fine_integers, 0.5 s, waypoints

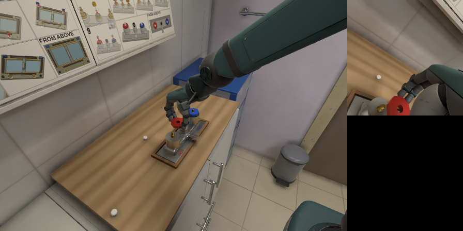R 494 -151 196, 2 -1 -100, 93 -36 3, 38, tips 15 18 124, 24 71 126, 6 71 125. Base. Camera 268 228 553, 43 -67 -61, -85 -52 -2
49395,-15138,19631,25703,17689,211,3807,1528,1796,12449,2426,7087,12569,641,7118,12519,0,0,0

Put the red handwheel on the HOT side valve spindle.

50819,-14012,16228,25443,18088,202,2313,1829,3997,11949,2273,6036,12349,625,6168,12231,-7,1,3
